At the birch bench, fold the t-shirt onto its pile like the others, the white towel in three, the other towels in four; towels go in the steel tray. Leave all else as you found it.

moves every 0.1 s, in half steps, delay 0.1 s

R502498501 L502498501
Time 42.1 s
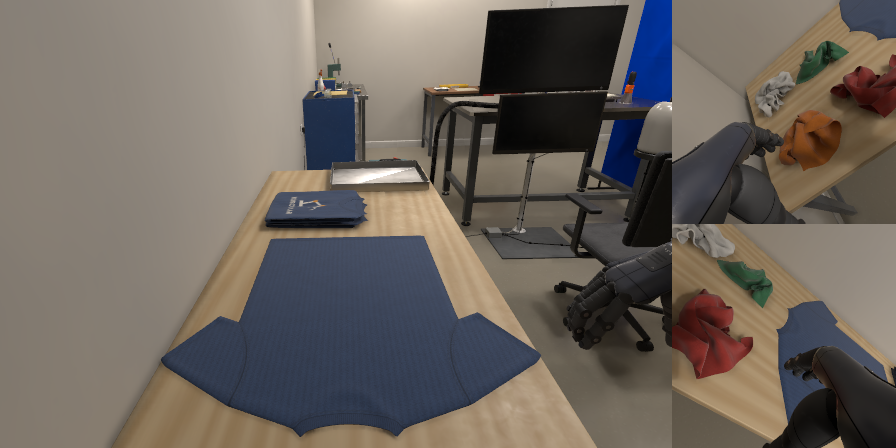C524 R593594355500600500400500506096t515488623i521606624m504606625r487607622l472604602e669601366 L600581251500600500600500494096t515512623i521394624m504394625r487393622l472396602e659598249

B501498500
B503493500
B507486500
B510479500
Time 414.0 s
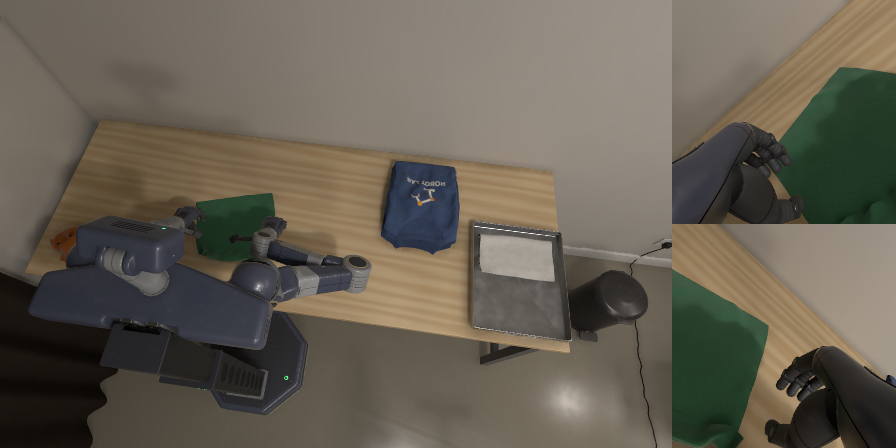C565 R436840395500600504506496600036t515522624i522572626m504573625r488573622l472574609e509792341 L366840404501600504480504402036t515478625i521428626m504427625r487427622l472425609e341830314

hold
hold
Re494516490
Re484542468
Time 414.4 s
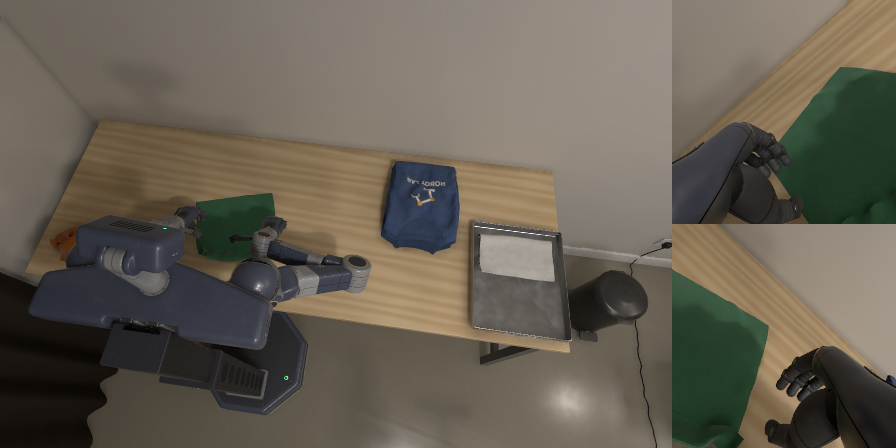C565 R436841395500600504506496600036t515522624i522572626m504573625r488573622l472574609e509793341 L366840404500600504480504402036t515478625i521428626m504427625r487427622l472425609e341830314

Re472562451
Re463568446
Re457564446 L499500498
Re453560447
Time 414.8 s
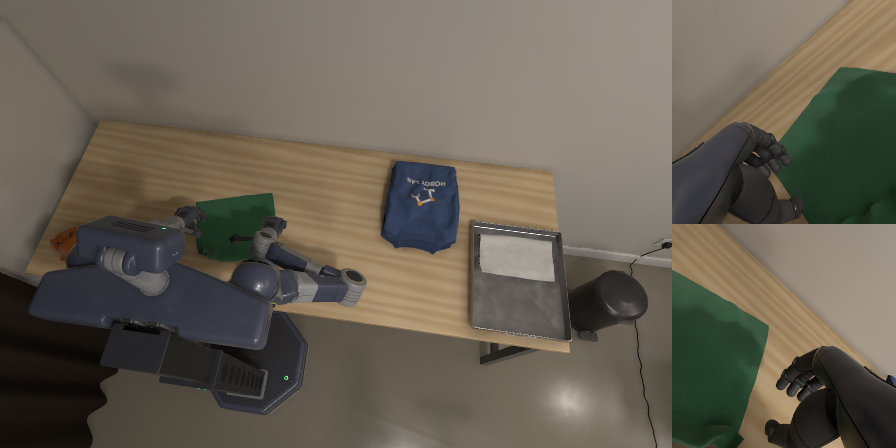C565 R436841395500600504506496600036t515522624i522572626m504573625r488573622l472574609e502807329 L366840404500600504480504402036t515478625i521428626m504427625r487427622l472425609e341830314

R499500498e448556450
Re445552453
Re442546456
Re439542460
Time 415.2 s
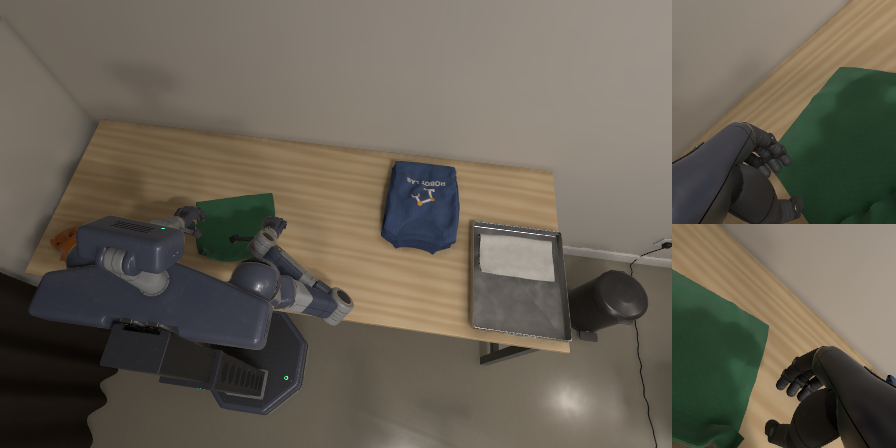C565 R436841395500600504506496600036t515522624i522572626m504573625r488573622l472574609e490818318 L366840404500600503480504402036t515478625i521428626m504427625r487427622l472425609e341830314

Re450530471
hold
hold
R499502502 L499502498500498500500
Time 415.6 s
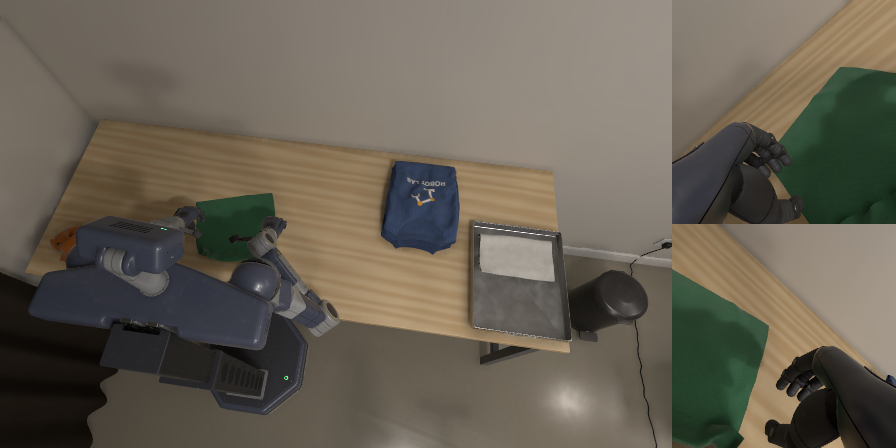C565 R436841395500600504506496600036t515522624i522572626m504573625r488573622l472574609e484822314 L366840404501600504480504402036t515478625i521428626m504427625r487427622l472425609e341830314

R493512519498494499500 L494512498498490499500
R485522537498488499500 L487524501498482499500
R481528545498486499500 L483530501498478499500
R481528546498486499500 L484530499498476499500
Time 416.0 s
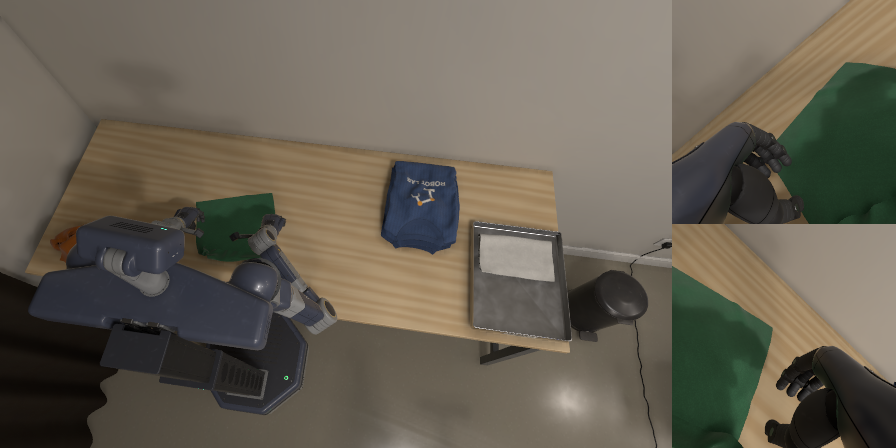C565 R434844401500600502500498600036t515522624i522572626m504573625r488573622l472574609e480825319 L365844405500600502490502401036t515478625i521428626m504427625r487427622l472425609e341829311

R482528547498486499500 L485530500498476501500
R484528543498486501500 L485530500498478501500
R485530537499486502500 L487532501498480499500
R489532532500488500500 L490532499498482499500
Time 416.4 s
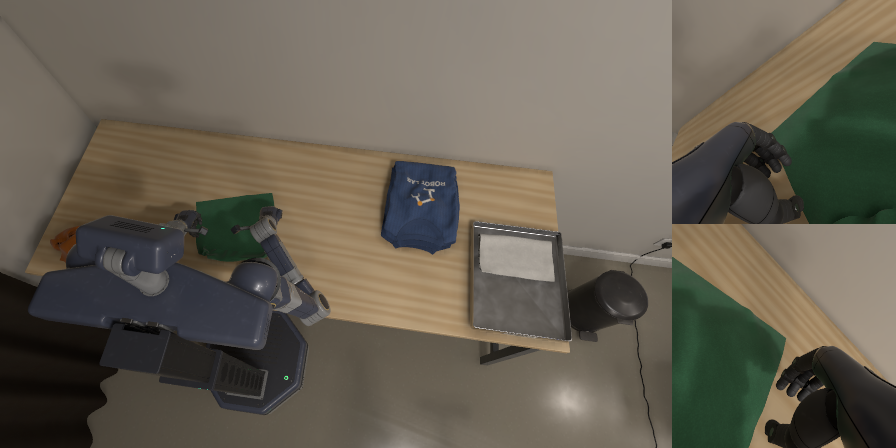C565 R430851411500600500490500599036t515522624i522572626m504573625r488573622l472574609e477826325 L361851405500600500507500400036t515478625i521428626m504427625r487427622l472425609e341829309

R494534521 L492534498500488500500
R497536512 L494536498
R497534503 L497536497
R498532499 L499534498
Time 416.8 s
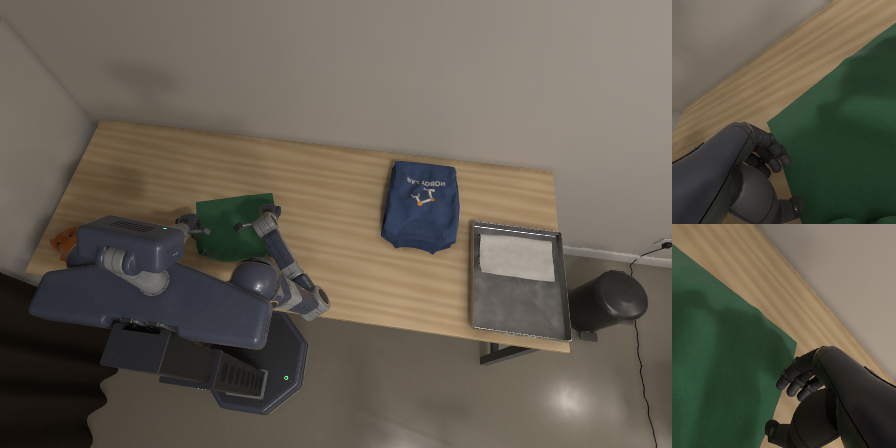C565 R429859415500600499486501599036t515522624i522572626m504573625r488573622l472574609e476826326 L360859405500600500514500401036t515478625i521428626m504427625r487427622l472425609e341828306

R499530498 L499530498
R501526498 L501526498
R501516498 L501516498
hold
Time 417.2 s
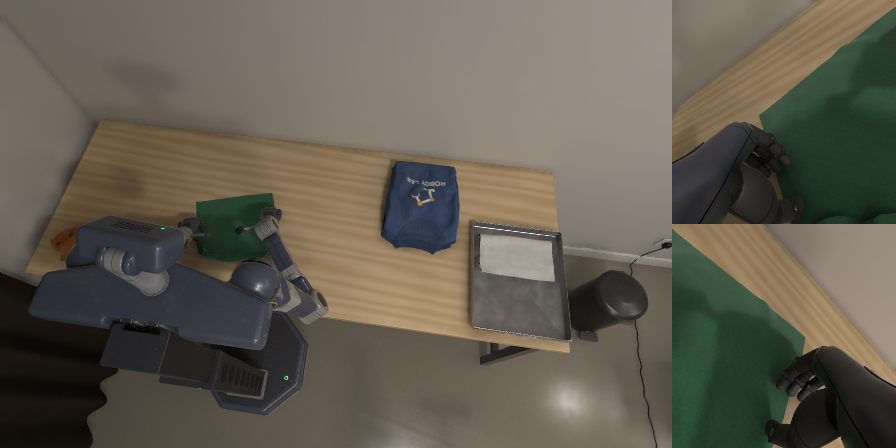C565 R429865415500600500486500599036t515522624i522572626m504573625r488573622l472574609e475827324 L360865405500600500514500401036t515478625i521428626m504427625r487427622l472425609e341827304

hold
hold
R501500498 L500500500
R501504498 L500504500
R501506498 L499508498
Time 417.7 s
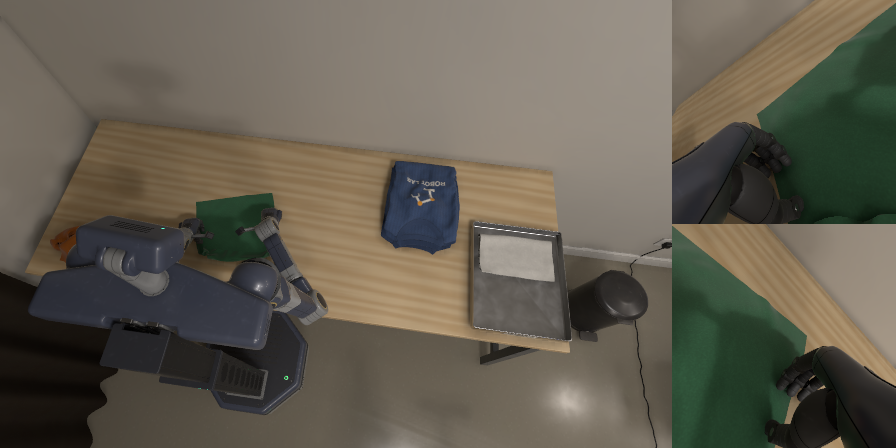C565 R429866415500600500486500599036t515522624i522572626m504573625r488573622l472574609e475827324 L360866405500600500514500401036t515478625i521428626m504427625r487427622l472425609e341827305

R499506498 L499508498
L499510498
R498506499i499500500
L499510498
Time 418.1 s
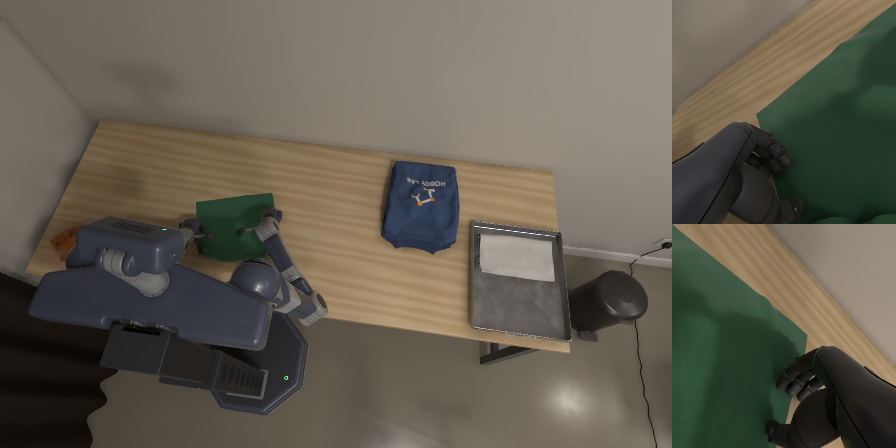C565 R429866415500600500486500599036t515522624i521572625m504573625r488573622l472574609e475827324 L360866405500600501514500401036t515479624i521428626m504428625r487427622l472425609e341827304

hold
R501506498 Lm500500501
hold
Rt501499501
hold
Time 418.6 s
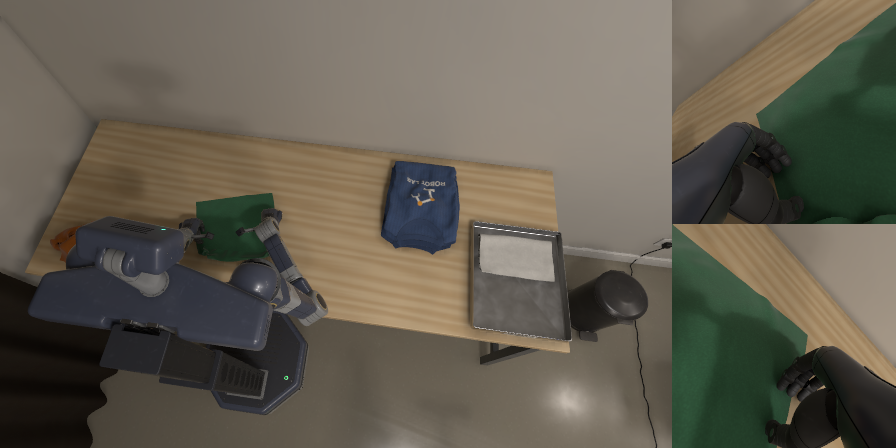C565 R429866415500600500486500599035t515522625i521572625m504573625r488573622l472574609e475827324 L360866405500600501514501401036t515479625i521428625m504428625r487427622l472425609e341827305

hold
Rt501505500i500495500m500496500r500495500l500495500 Lt500494500i500505500m500505500r500506500l500505500
L499508498
Rt500505500i500495500m500496501r500495500l501495500 Li500506500m500505500r500506500l500505500
Rt500506500i500494500m500496501r500495500l501495500 Lt500494500i500506500m500505500r500506500l500505500
Ri500494500m500495500r500495500l500495500 Lt500494500i500506500m500505500r500506500l500505500
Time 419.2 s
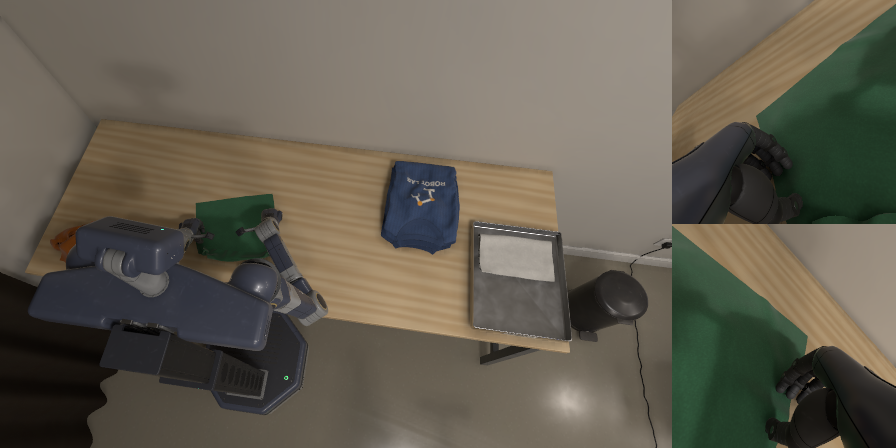C565 R429866415500600500486500599029t515524625i521568626m504569625r488568622l472569609e475827324 L360866405500600500514500401028t515475625i521433626m504433625r487434622l472430609e341827305

R499506502t500506500i500494500m500494500r500495500l500495500 Li500506500m500505500r500506500l500505500
Rt501507500i500494500m500494500r500495500l500495500 Lt500493500i500506500m500505500r500506499l500505500
Ri500494500m500495500r500495500l500494500 Lt500498500i500506500m500505500r500506499l500505500
R500506500t501503499i500493500m500494500r500495500l500495500 Lt501499499i500507499m500506499r500506500l500505500
